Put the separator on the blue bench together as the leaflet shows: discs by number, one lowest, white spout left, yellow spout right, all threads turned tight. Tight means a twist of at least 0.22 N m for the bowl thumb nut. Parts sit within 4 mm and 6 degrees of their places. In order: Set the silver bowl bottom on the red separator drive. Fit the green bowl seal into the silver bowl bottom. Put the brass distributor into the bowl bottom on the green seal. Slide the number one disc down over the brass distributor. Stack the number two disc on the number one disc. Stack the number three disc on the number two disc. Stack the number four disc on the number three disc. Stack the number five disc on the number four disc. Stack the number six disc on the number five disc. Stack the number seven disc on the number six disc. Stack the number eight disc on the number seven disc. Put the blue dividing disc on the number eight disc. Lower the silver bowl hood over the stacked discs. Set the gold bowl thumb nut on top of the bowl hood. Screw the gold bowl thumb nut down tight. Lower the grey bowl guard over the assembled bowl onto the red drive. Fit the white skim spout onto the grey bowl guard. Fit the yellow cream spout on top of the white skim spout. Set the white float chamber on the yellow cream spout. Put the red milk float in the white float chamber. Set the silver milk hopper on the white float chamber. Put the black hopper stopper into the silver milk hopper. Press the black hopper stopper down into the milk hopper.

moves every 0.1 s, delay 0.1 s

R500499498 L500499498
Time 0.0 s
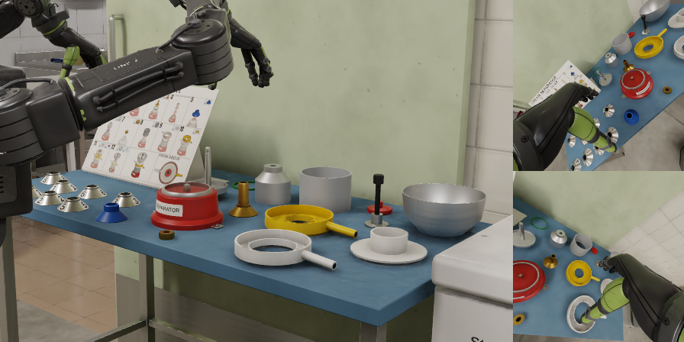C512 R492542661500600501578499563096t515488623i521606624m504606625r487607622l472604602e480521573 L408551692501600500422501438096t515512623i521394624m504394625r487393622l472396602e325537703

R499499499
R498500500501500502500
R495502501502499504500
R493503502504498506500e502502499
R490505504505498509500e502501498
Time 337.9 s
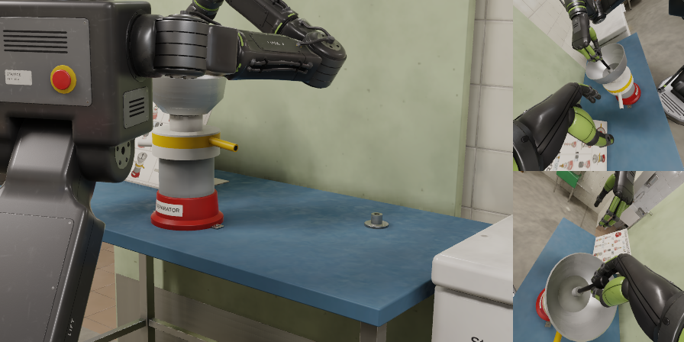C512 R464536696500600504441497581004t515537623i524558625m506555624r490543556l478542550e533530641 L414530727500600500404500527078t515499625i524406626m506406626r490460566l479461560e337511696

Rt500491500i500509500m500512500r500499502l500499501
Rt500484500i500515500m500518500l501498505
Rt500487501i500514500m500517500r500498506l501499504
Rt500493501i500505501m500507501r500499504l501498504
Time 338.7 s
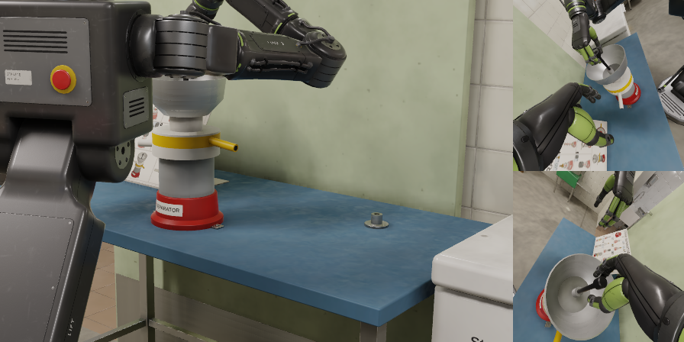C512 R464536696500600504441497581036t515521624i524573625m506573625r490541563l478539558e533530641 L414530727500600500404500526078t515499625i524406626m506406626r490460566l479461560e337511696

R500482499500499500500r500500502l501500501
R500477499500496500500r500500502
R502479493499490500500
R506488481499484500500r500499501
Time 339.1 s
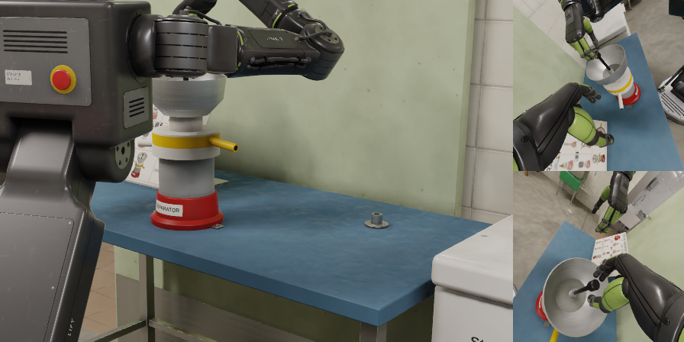C512 R464528695500600504437497578036t515521624i524572625m506573625r490541565l479539559e532526643 L414530727500600500404500527078t515499625i524406626m506406626r490460566l479461560e337511696

R511496469499478500500
R515499461498473500500
R515501460498473500500
R512502464499475500500
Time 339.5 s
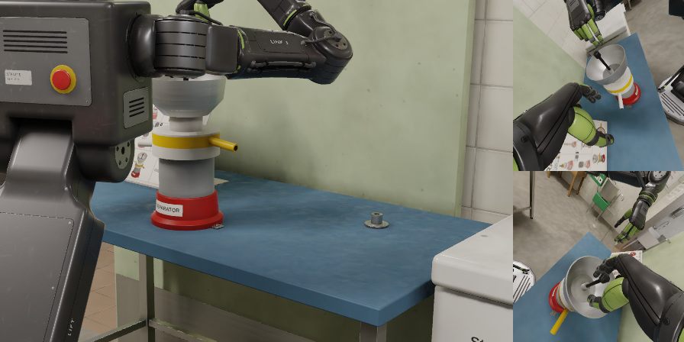C512 R469526682500600501414499552036t515521624i524572625m506573625r490540566l479539560e536527638 L414530727500600500404500527078t515499625i524406626m506406626r490460566l479461560e337511696

R508504474499480500500
R504508488498487499500
R501508496499493499500
R499505499499497500500
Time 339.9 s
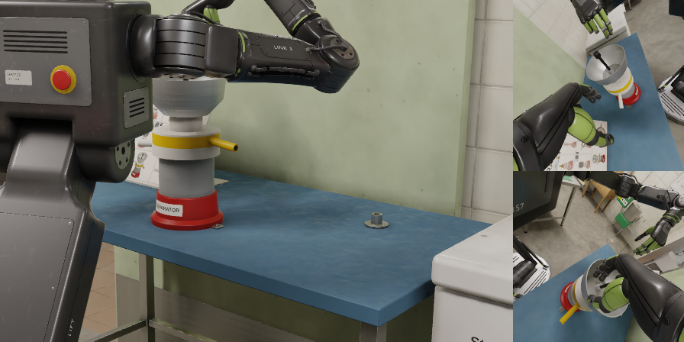C512 R472529673500600500404500528036t515521624i524572625m506573625r490540566l479539560e538531634 L414530727500600500404500527078t515499625i524406626m506406626r490460566l479461560e337511696

R499502499
hold
hold
hold
Rt512506500i501510501m500503501r500500501
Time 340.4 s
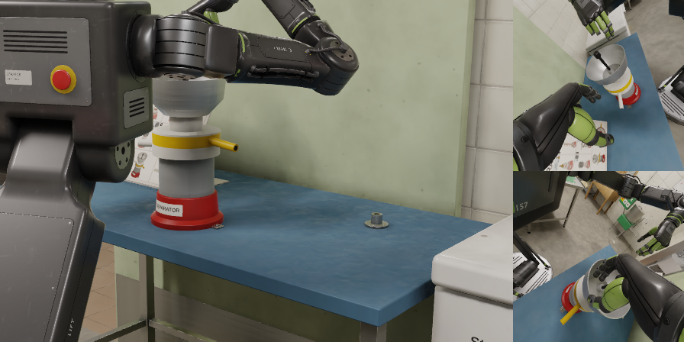C512 R472530673500600499404500527036t515521624i524572625m506573625r490540566l479539560e538532633 L414530727500600500404500527078t515499625i524406626m506406626r490460566l479461560e337511696

Rt538524493i501528498m501521503r500499512l500499503
Rt550544478i502550487m500547499r496522546l497505526
Rt537558463i502556474m499560487r493572549l488536544
Rt502561455i501536479m498557473r492603514l478573526
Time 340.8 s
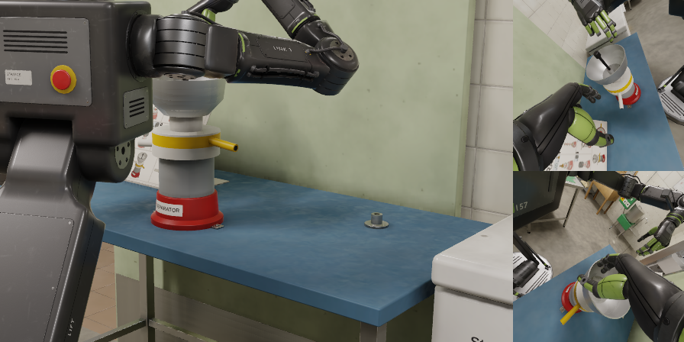C512 R472530673500600499404500527043t563553612i526614619m506608628r488548601l481542578e538532633 L414530727500600500404500526078t515499625i524406626m506406626r490460566l479461560e337511696

Rt487541470r496580484l482573499
Rt488519484i500505495m499514487l494538489
Rt495502500i497494506m499500500r500507493l500511492
Rt499488509i491466523m499465520r501482512l502497502
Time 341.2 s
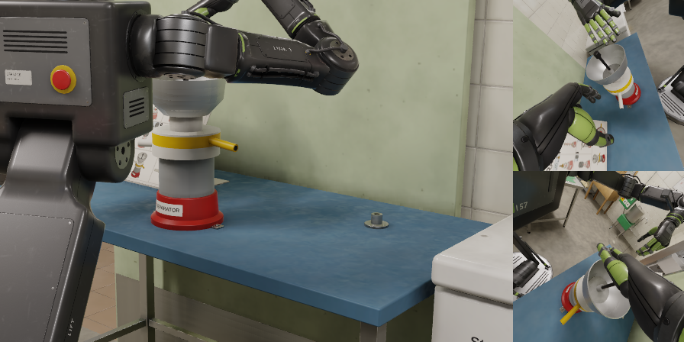C512 R472530673500600499404500527028t558603574i527640601m505653603r482643600l458615593e538532633 L414530727500600500404500526078t515499625i524406626m506406626r490460566l479461560e337511696

Rt492473514i490432527m500414513r504430518l506470511
Rt481461510i494424515m502401471r507404485l515432497
Rt469455497i500445501m502434450r506426451l517433468
Rt476469494i502474496r504469456l506460458
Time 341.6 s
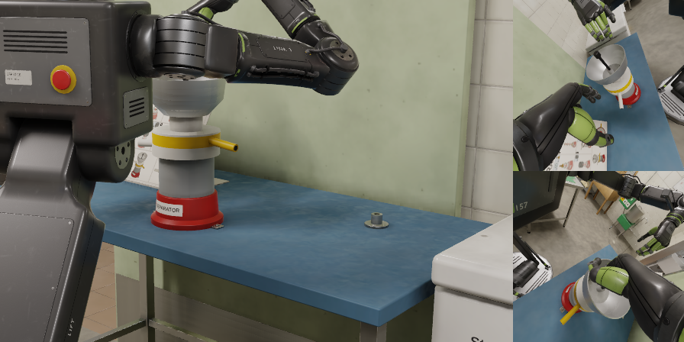C512 R472530673500600499404500527000t542571588i516565628m505552599r488554603l473561598e538532633 L414530727500600500404500526078t515499625i524406626m506406626r490460566l479461560e337511696

Rt486482495i500493498
Rt493496497i500496499r500499493l503500491
Rt496498498i500498499r500500495l501500497
R498497504501500501500t497499499i500498500
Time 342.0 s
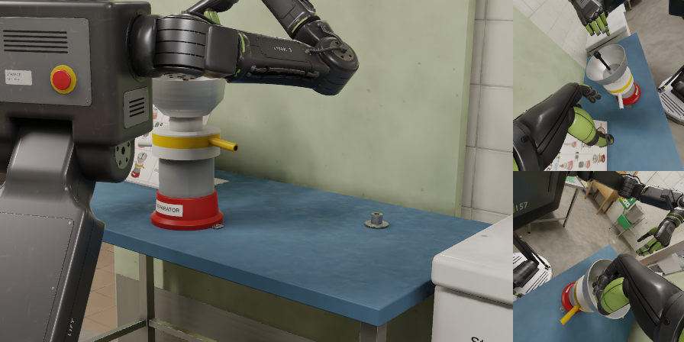C512 R472530673500600499404500527000t523546581i517549625m506543575r490540568l477539561e538532633 L414530727500600500404500527078t515499625i524406626m506406626r490460566l479461560e337511696

R496494511502501503500i500499500
R493491521502503505500
R491488530503504508500
R490486535504504509500
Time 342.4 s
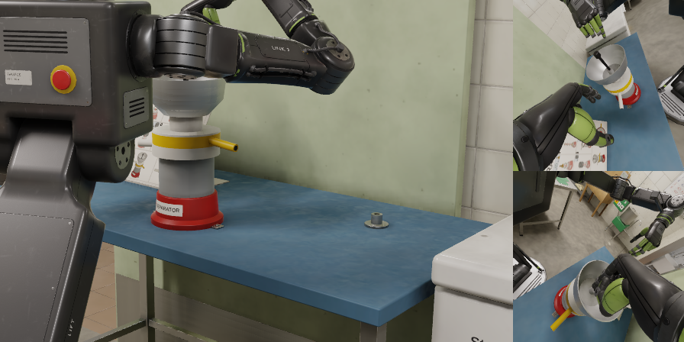C512 R470527680494600502405494530000t521545581i517547624m506543575r490540566l478539560e536532636 L414530727500600500404500526078t515499625i524406626m506406626r490460566l479461560e337511696

R490487535504504509500
R491492528504504507500
R494499519503503505500
R497506509
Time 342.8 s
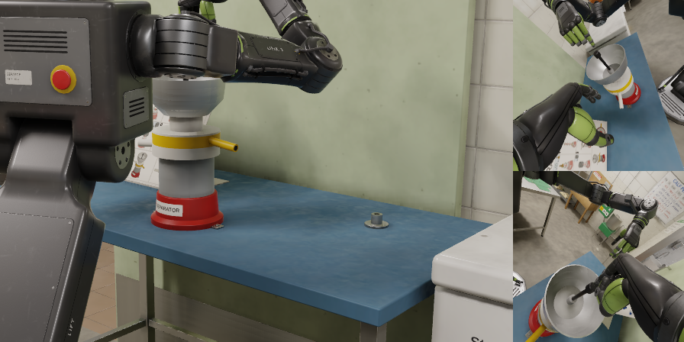C512 R466523694482598507408481534000t521545581i517547624m506543575r490540566l478539560e531532643 L414530728500600500404500527078t515499625i524406626m506406626r490460566l479461560e337511696

R499511502
R500511499
R500509499
R500508499
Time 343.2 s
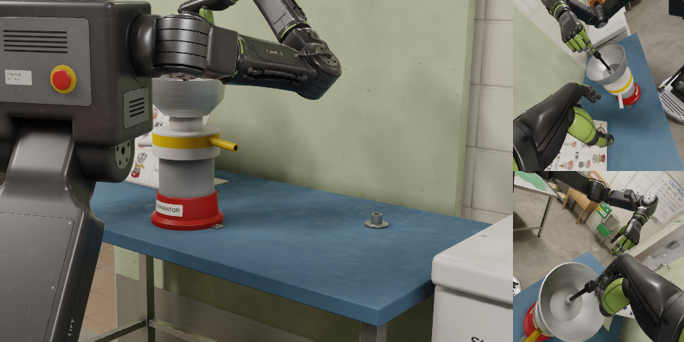C512 R465527696481598508409479535000t521545581i517547624m506543575r490540566l478539560e531536643 L414530727500600500404500526078t515499625i524406626m506406626r490460566l479461560e337511696

R500511499i500501500
R500515499
R501518500499500499500i500501500
R501518500i500501501
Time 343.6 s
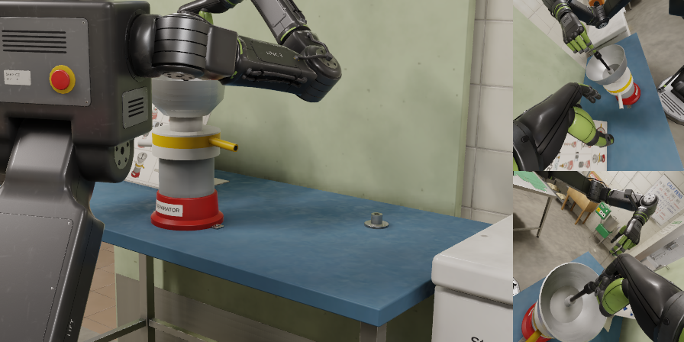C512 R465529696480598509409478535000t521545581i518544623m506543575r490540566l478539560e531537642 L414530727500600500404500527078t515499625i524406626m506406626r490460566l479461560e337511696

R501517499
R500517499i499504502
R500516499i499506502
R500514499i498507503
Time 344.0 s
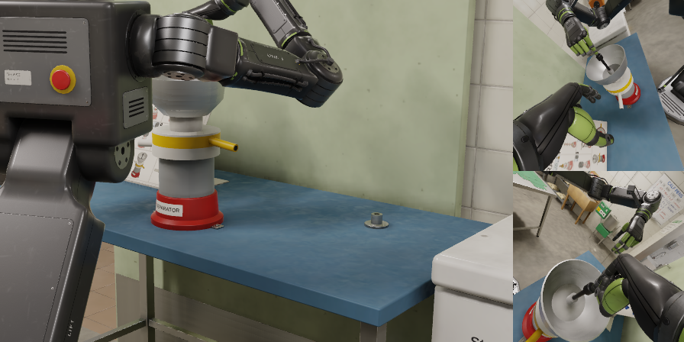C512 R465532696480597509409478535000t521544580i518541622m506543575r490540566l478539560e531539641 L414530727500600500404500527078t515499625i524406626m506406626r490460566l479461560e337511696

Ri499507502
Ri499506502
Ri498509503
R501514499i498510503
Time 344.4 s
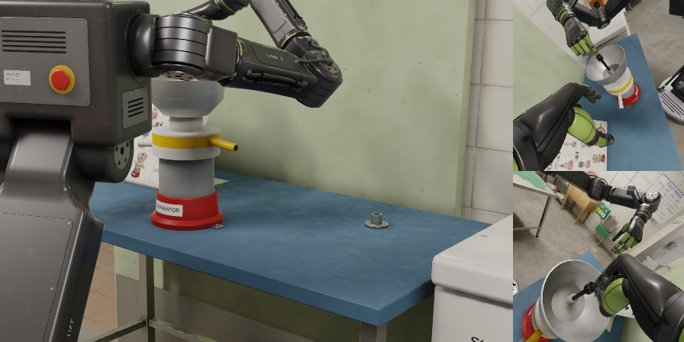C512 R465532696479597510409477535000t521544581i518544623m506543575r490540566l478539560e531539641 L414530727500600500404500527078t515499625i524406626m506406626r490460566l479461560e337511696

R501509499
R501504500i499508502
R499495500i498508502
R499485499e500488504
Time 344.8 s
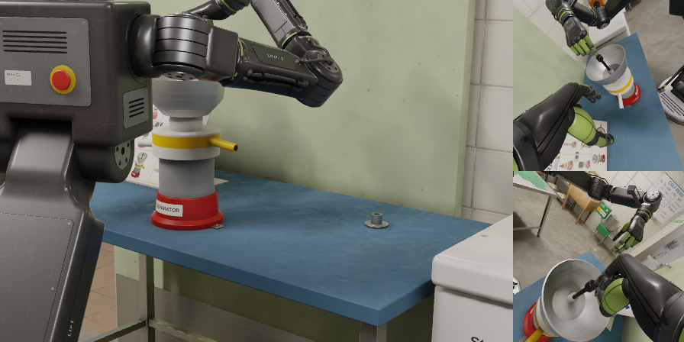C512 R465532696480598508409479535000t521544581i517549625m506543575r490540566l478539560e531539641 L415530727500600500404500527078t515499625i524406626m506406626r490460566l479461560e337511696

R500471495i500501500
R502464488i500497499
R505469471i500497499
R509480455i500501500
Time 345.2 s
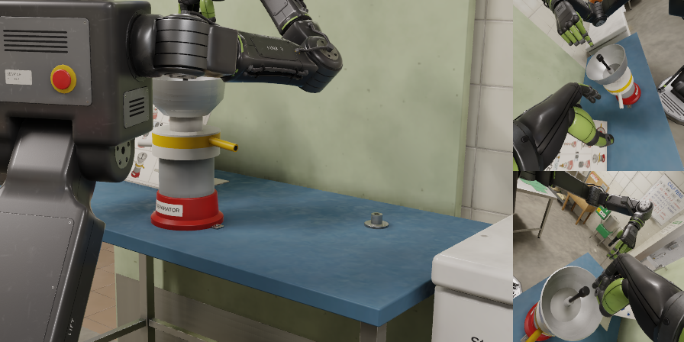C512 R466520693481598508409479535000t521544581i517548624m506543575r490540566l478539560e531532643 L414530727500600500404500526078t515499625i524406626m506406626r490460566l479461560e337511696

R511488449i500501500
R511492452
R508495464
R504497478i500502501
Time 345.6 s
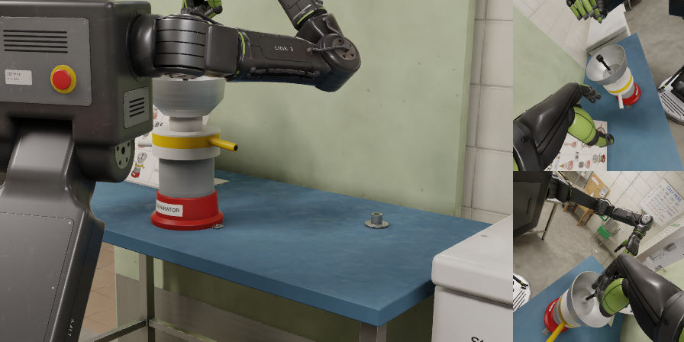C512 R470515673481598509409479535000t521544580i518546624m506543575r490540566l478539560e539530633 L415530727500600500404500526078t515499625i524406626m506406626r490460566l479461560e337511696

R501498489
hold
hold
hold
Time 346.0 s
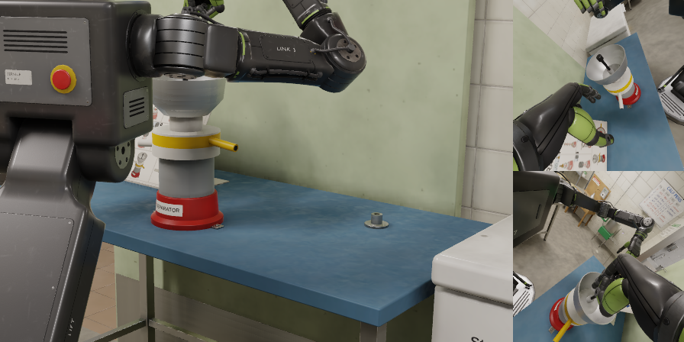C512 R471515669481598509409479535000t521544581i518548625m506543575r490540566l478539560e541530629 L414530727500600500404500527078t515499625i524406626m506406626r490460566l479461560e337511696

hold
Rt500500506i499507502m500500502
Rt498493527i499525505m499504520r500499511l501499504
Rt496470541i501539503m498526542r499510538l501499523
Rt495452534i503544498m499550543r497538552l497522544
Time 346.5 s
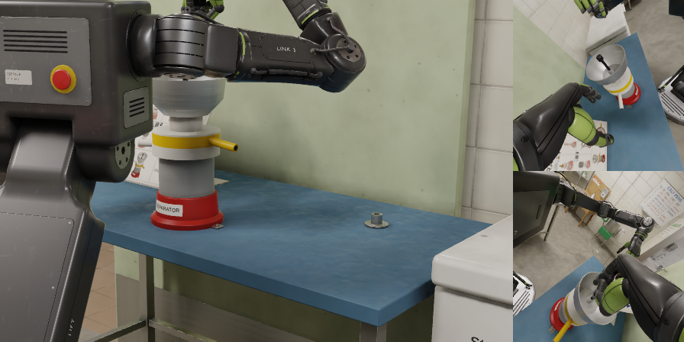C512 R471515669481598508409479535000t520542599i517564628m505544589r490538574l478537563e541530629 L414530727500600500404500527078t515499625i524406626m506406626r490460566l479461560e337511696

Rt497456516i502534496m499556527r498564540l493557539
Rt499472501i503522495m500534507r499548517l493559518
Rt499487498m500517501r500525501l497541496
Rr500512498l500517494
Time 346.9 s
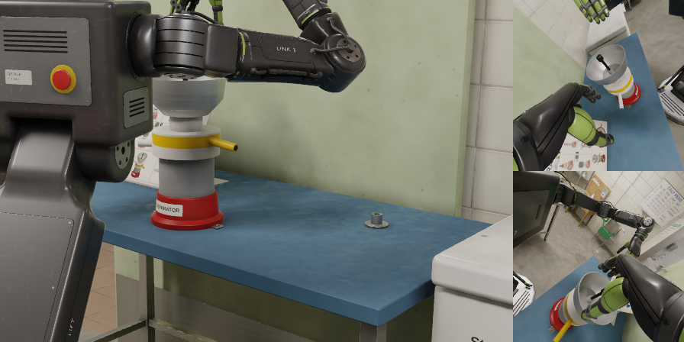C512 R471515669481598508409479535094t516492624i520601626m504601625r488597624l471593607e541530629 L414530727500600500404500526078t515499625i524406626m506406626r490460566l479461560e337511696

Rm500504500
Rt500499500l501503498
hold
hold
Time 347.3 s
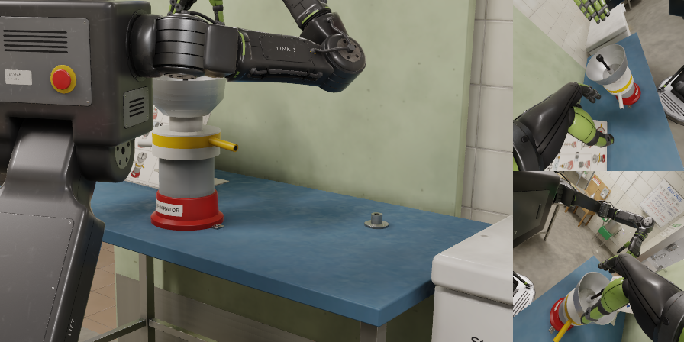C512 R471515669481598508409479535096t515488623i521602625m504606625r487606622l472604602e541530629 L414530727500600500404500526078t515499625i524406626m506406626r490460566l479461560e337511696

Rl500501500
hold
hold
hold
hold
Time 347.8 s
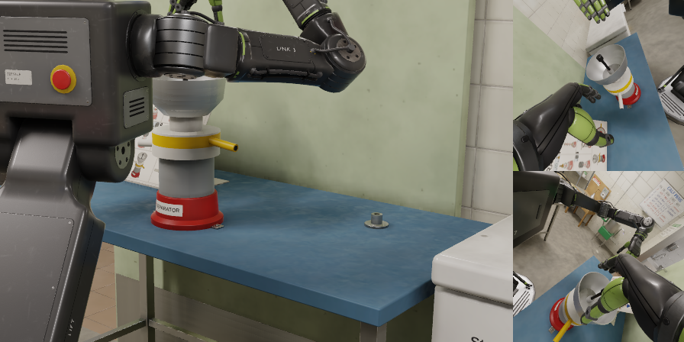C512 R471515669481598508409479535096t515488623i521602625m504607625r487607622l472605602e541530629 L414530727500600500404500526078t515499625i524406626m506406626r490460566l479461560e337511696

hold
hold
hold
hold
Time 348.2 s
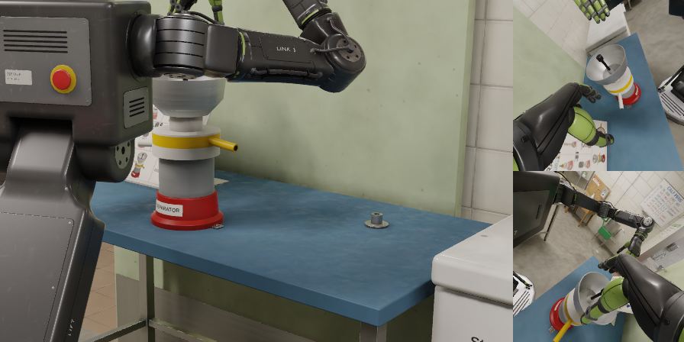C512 R471515669481598508409479535096t515488623i521602625m504607625r487607622l472605602e541530629 L414530727500600500404500526078t515499625i524406626m506406626r490460566l479461560e337511696

done
